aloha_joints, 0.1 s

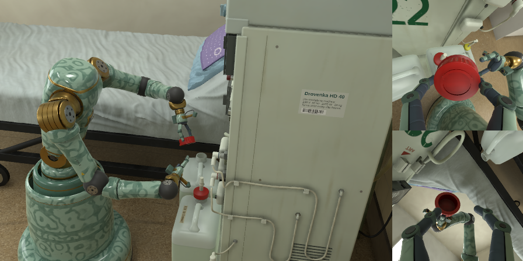R joints 34 0 -2 79 89 -82 134, 468 12 461, 10 99 -1, -60 5 -80, 43, tips 0 -27 96, 0 27 97. L joints 57 48 -43 116 68 -69 126, 467 97 507, 35 -52 -78, -33 -85 42, 50, tips 0 30 96, 0 -31 97. Torso joints 102. Camera 701 -1324 1441, -12 84 -53, 99 15 3
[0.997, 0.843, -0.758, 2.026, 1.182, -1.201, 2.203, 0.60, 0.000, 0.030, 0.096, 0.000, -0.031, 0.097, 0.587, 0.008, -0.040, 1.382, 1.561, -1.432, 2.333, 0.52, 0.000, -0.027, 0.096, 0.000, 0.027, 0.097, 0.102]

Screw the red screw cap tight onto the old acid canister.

[1.062, 0.845, -0.792, 1.971, 1.132, -1.314, 2.222, 0.42, 0.000, -0.012, 0.074, 0.000, 0.022, 0.055, 0.560, -0.013, -0.099, 1.430, 1.436, -1.323, 2.093, 0.17, 0.000, -0.014, 0.094, 0.000, -0.001, 0.088, 0.102]
